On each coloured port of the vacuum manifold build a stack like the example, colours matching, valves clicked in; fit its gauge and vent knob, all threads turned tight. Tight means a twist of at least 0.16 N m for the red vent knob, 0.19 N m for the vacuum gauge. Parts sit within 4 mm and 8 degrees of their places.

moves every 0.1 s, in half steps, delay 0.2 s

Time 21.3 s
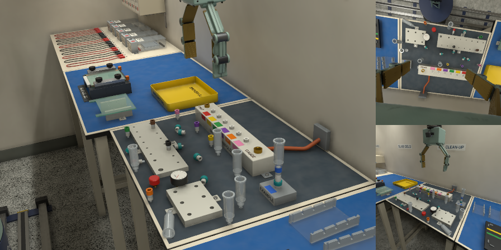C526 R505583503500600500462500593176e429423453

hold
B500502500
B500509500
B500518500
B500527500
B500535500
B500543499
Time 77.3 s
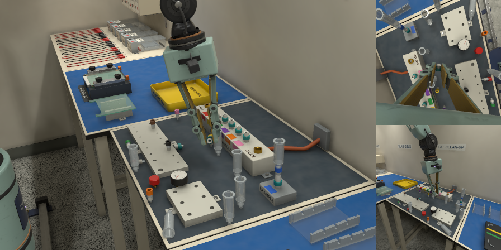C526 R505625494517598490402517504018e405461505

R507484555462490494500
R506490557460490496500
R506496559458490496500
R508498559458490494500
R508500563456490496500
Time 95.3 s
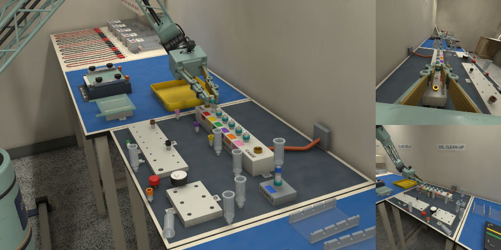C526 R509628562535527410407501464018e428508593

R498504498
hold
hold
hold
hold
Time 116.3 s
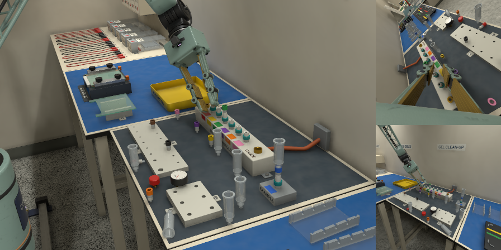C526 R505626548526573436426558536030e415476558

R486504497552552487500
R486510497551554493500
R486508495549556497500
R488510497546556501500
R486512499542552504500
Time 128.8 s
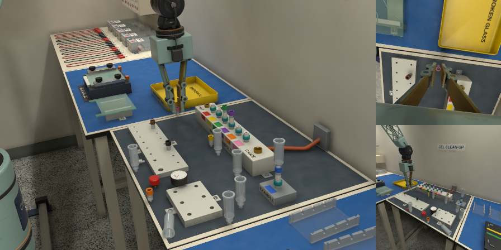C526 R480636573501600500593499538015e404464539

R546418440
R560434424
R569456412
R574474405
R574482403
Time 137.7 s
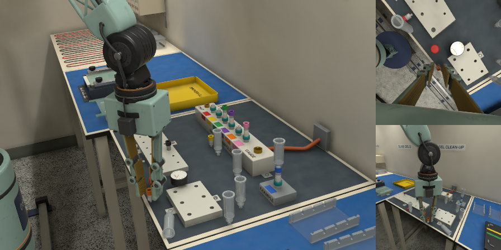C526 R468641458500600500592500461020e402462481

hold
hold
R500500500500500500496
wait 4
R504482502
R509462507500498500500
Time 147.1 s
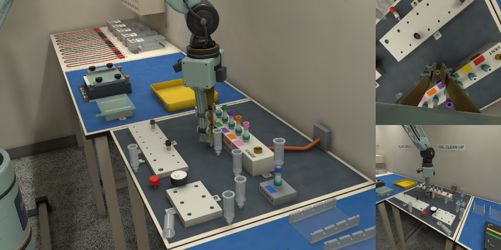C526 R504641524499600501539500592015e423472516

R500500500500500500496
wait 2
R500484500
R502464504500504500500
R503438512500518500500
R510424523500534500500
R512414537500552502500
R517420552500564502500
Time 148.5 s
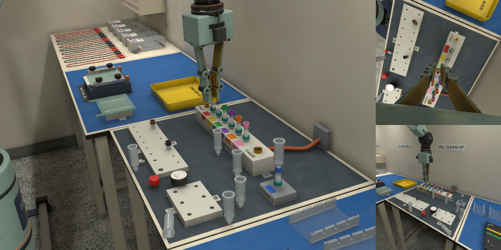C526 R510615542500600500587501549015e414467524

R506520519
R503516506
hold
hold
hold
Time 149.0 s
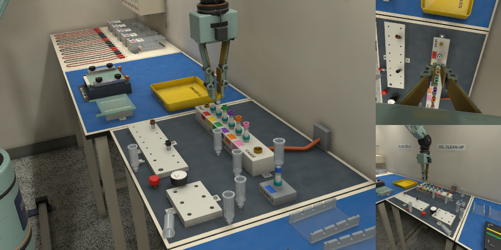C526 R513618550500600500593500537015e417469527

R500502500
hold
hold
hold
hold
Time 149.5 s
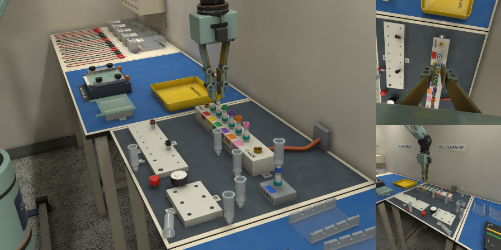C526 R513619550500600501593500537015e417469527

R500502500500500502500
R500506498502500504500
R500508498
R500508498
R500508500
R502510500
R500508502
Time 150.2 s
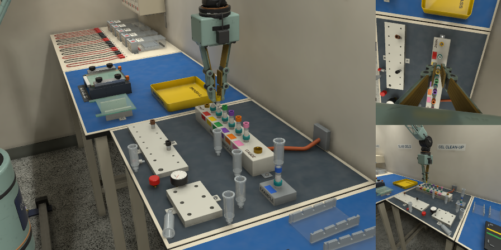C526 R513620550498600501593501537015e419471527

R500508502
R500508500
R500510500
R500508500
hold
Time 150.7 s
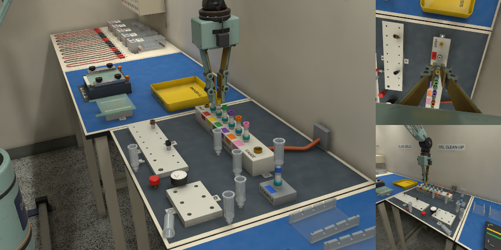C526 R513623550498600501593501537015e420471527

hold
R500502500500500502510
hold
hold
hold
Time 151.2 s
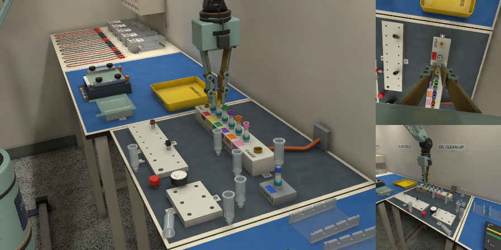C526 R513624550497600501593502537025e421472527

R500490498
R498476496
R494464477502494498505
R487464448504482498500
R480470422508468499500
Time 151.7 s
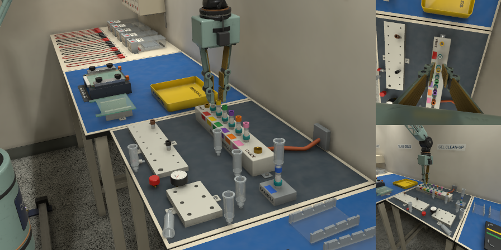C526 R513619548498600502592501539027e418470526

R477482407512458499500
R478490403514454497500
R479496407514452497500
R478498415512452497500
R482498422511452495500
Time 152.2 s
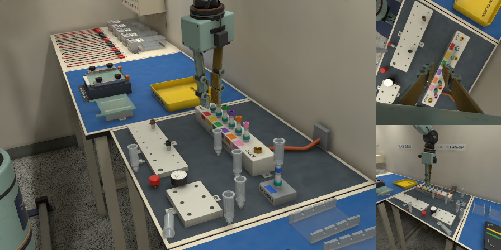C526 R506614524499599513570492571030e410464509

R482498424511450493500
R481500426513450491500
R483500428513452489500
R483500428513452489500
R483502428511450487500
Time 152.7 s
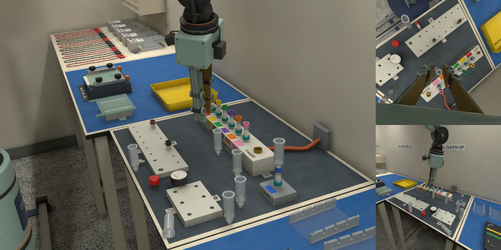C526 R501614503499597525530476592030e408463495

R483504428512450485500
R481502430514450485500
R483504428514448483500
R483506426514448481500
R482506424514450479500
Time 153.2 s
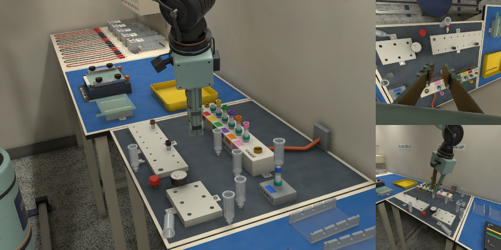C526 R497614485498593536485464592030e408464484

R482506424514450477500
R480508422515448475500
R480510420517448474500
R480514416517448472500
R481518412515450469500
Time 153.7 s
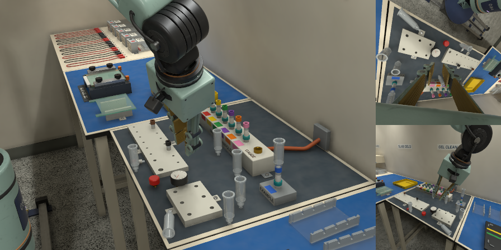C526 R491616464498587549436461566030e410469467

R479524409515450467500
R475530405518450466500
R477542405515454467500
R479552411513460469500
R483558430511468473500
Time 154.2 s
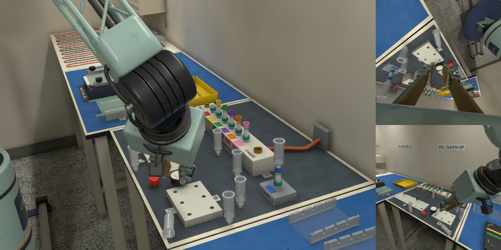C526 R484623436498578563403483518030e414483440

R487560448508476479500
R491552471505484486500
R495540491501492494500
R498524502
R500510504496500500500
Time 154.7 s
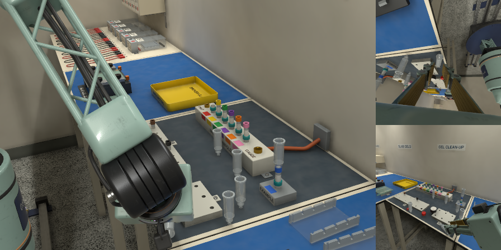C526 R481637424498572569400500497030e418495425

hold
R500500500
hold
hold
hold
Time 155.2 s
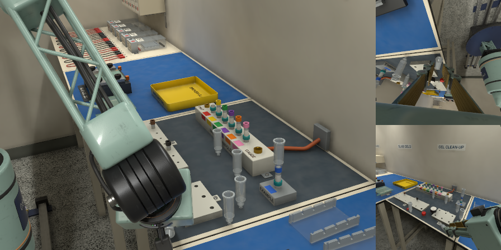C526 R481639424498573568400500497030e419496425

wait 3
R499508508
R500516516
R500520520500498500500
R500520520
R500518518
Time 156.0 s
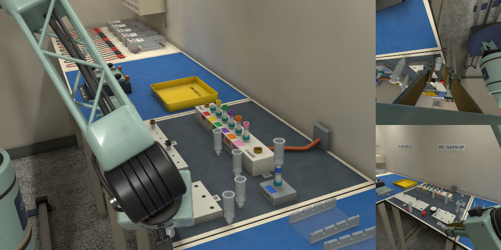C526 R481642427497573568400500496030e420497426

R499514512
R499506506
hold
hold
R500498498500500498488
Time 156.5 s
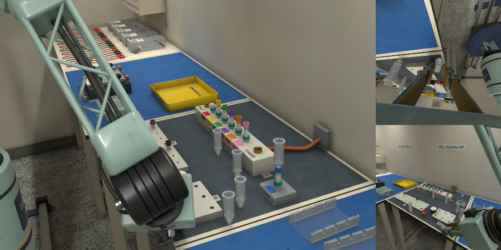C526 R481645430497573568400500496030e422498426

R500500500
hold
hold
hold
hold
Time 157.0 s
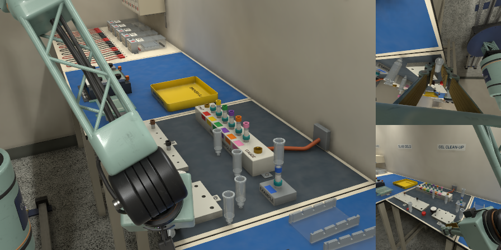C526 R481645430498573568400501496022e421498426

R500500500500500500495
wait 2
R502482502
R505462509496500500500
R514442523486500497500
R522430538479498494500
R527422549471494491500
R531424551465494488500
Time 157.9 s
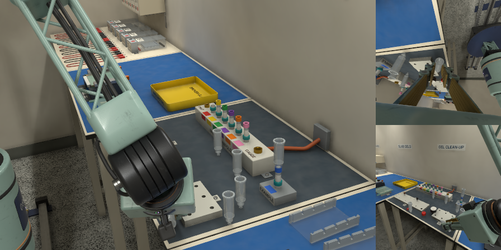C526 R483636434499577564400502496022e416487437

R533426556461496488500
R534430560459494486500
R536434564457494486500
R536446564457494488500
R534458562461494490500
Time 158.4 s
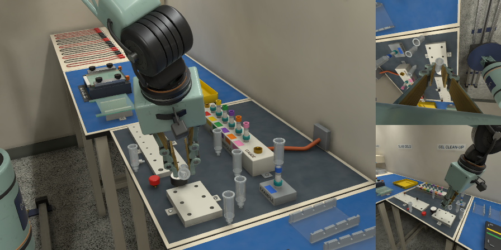C526 R491617447505593537401509489022e405468463

R534468560463494490500
R534474560463494490500
R536480562463494490500
R536488562465494490500
R536494562467494493500
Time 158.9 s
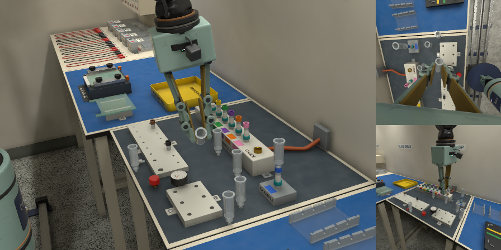C526 R501606464512599500403512479022e395457489

R536496562467494493500
R540498564465494492500
R542500566462494494500
R543504571462494494500
R547504575462496494500
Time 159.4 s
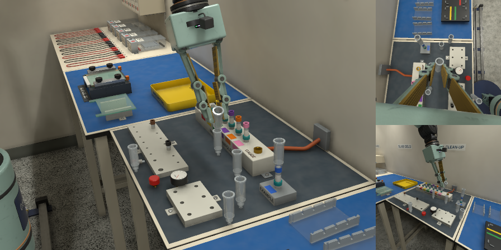C526 R512604483520592465405509469022e400459511

R552502582462496494500
R551506577466496495500
R542510566474496495500
R530514545484496496500
R518520526492498499500
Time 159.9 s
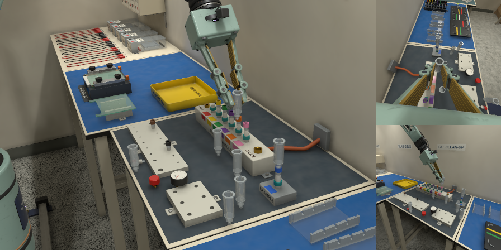C526 R524604502524576440407502464022e413468529

R507518509
R502512502
hold
R500500498
hold
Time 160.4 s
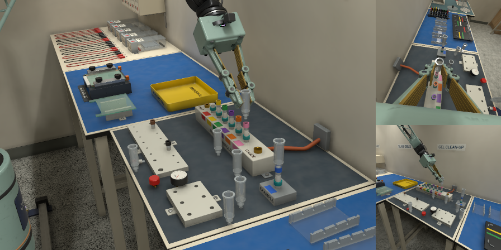C526 R529608509526571434407500463022e420473536

R500500500
hold
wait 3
R500506500500500498500
R500510502
R500512502
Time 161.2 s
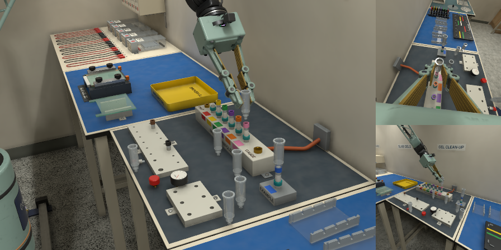C526 R529608509526571435407500463022e420473536

R500510500
R502510498
R500510500
R500512500
R500512500
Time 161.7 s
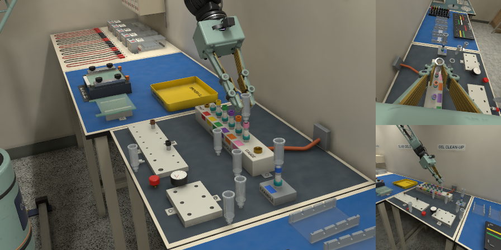C526 R529611509527571435407500463022e422475537

R500512500
R500510500
hold
hold
R500500500
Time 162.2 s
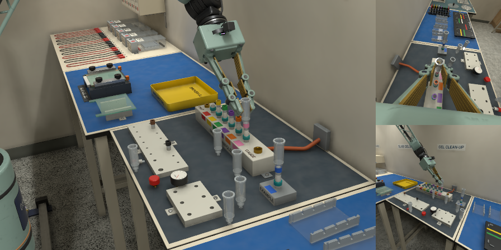C526 R529614509527570434407501463022e423476537

hold
R500500500500500500500
hold
R500500500500500500510
hold
hold
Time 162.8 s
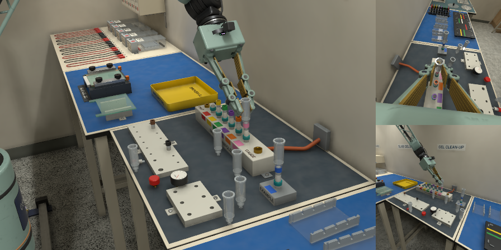C526 R529614509527571434407501463022e423476537

hold
R500498502500500500509
R497490512
R489478525
R478458538504504498500
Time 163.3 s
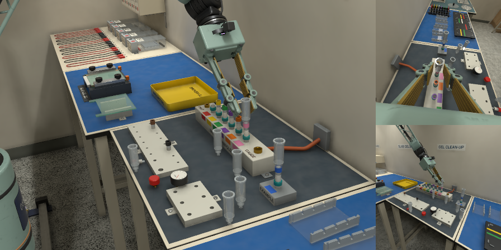C526 R529614510527571435407501463041e422475537

R470446541512508497500
R456464516533522495500
R445496482553536495500
R447516467561544496500
R454524475564550500500
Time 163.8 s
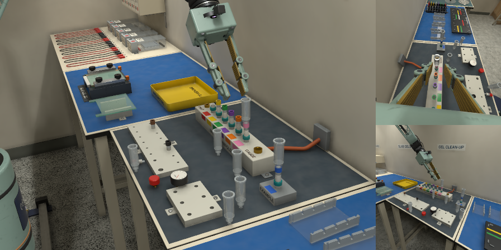C526 R521605517523579444404509474041e410466532

R470538481560550506500
R484546482555548510500
R493550489547542511500
R497546490537536510500
R499542494523522506500
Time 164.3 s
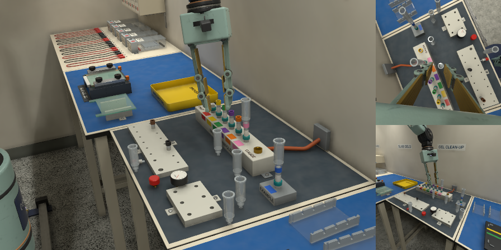C526 R512614511506599485403509524041e411464513

R498534496512510503500
R498522500506504503500
hold
R500502500
R498500500
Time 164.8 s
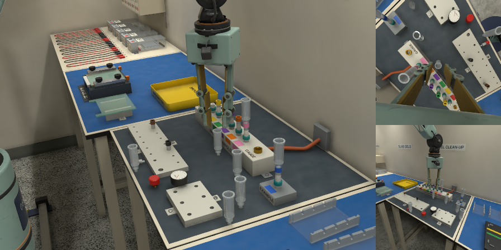C526 R511623510500600500408500539041e417468508

hold
hold
hold
hold
hold
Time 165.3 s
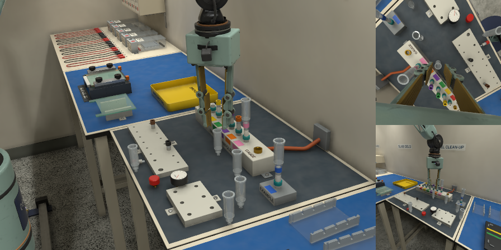C526 R511623510500600500408500539041e417468508

R502510500
R502522500498500498500
R502530500
R500526500
R500524498
R500518500
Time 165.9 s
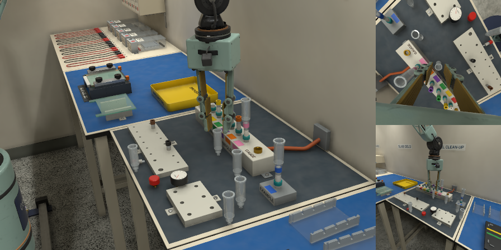C526 R511627510501600499408501539041e418469508

R500510500
hold
hold
R500500500500500500481
hold
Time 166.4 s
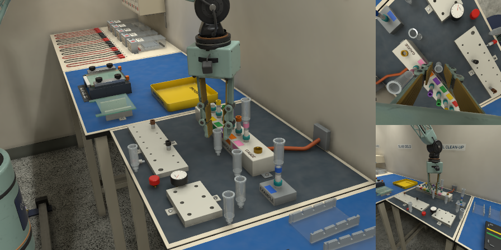C526 R512631510501600499408501539041e420470508

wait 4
R500500500500500500496
hold
hold
R500482500
R500462500500498500500
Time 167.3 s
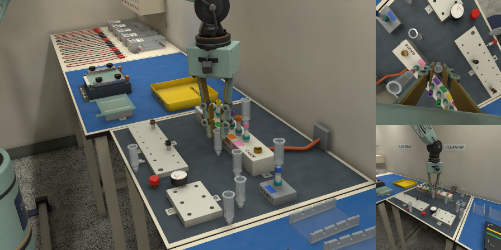C526 R512631510501600499408501539025e421470508

R500438502500484500500
R506424503500468502500
R510408503500450502500
R516406506500436502500
R531416513500432502500
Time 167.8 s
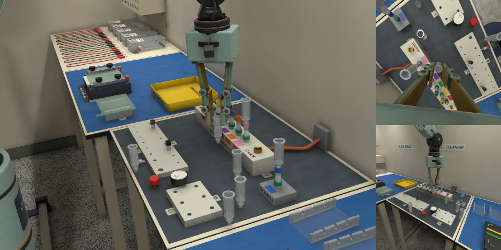C526 R512618510501600499404501527025e414466508

R546434521500438502500
R558464524500452502500
R556488524500464500500
R539512516500480500500
R518522506
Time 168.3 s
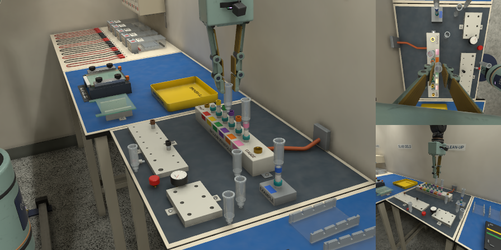C526 R523598514500600499405499468025e416467510

R504518500
R500508500
hold
hold
hold
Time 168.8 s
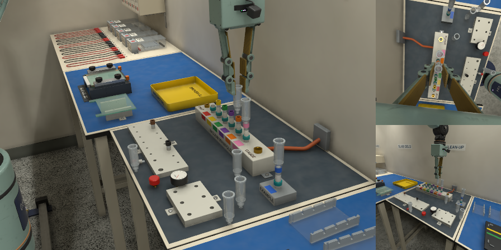C526 R527601516500600499407500463025e419469511

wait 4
R500504500502498498500
R500508500502498496500
R500510500502500496500
R500510500
R500510500500500498500
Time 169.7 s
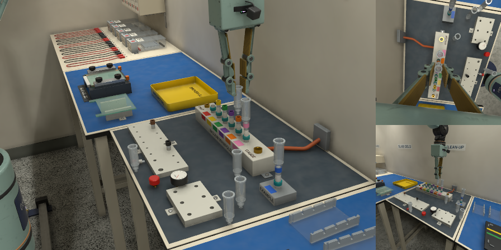C526 R527602516501600501407501462025e418469510

R500510500
R500510500
R500512500
R500512500
R500510500
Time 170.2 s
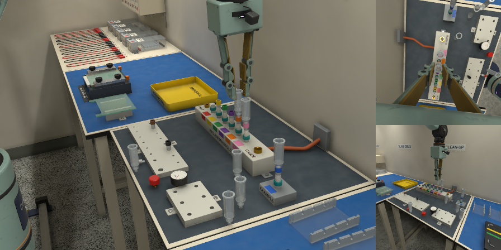C526 R527605516503600501407503463025e418469510

R500508500
hold
hold
R500500500
hold
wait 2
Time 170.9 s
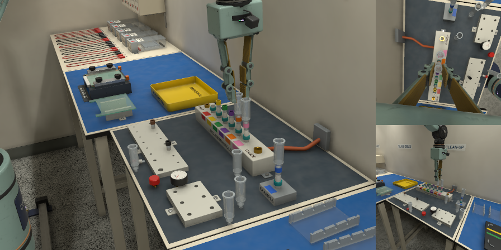C526 R527607516502600501407503463025e419469510

R500500500500500500511
hold
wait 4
R500494500
R500482500
R499468490500502500504
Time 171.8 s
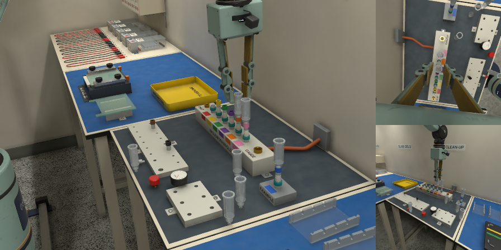C526 R527607516502600501407503463037e419469510

R495458465500508502500
R492462437500516502500
R491478409500526502500
R489502392500534502500
R489528390500540502500
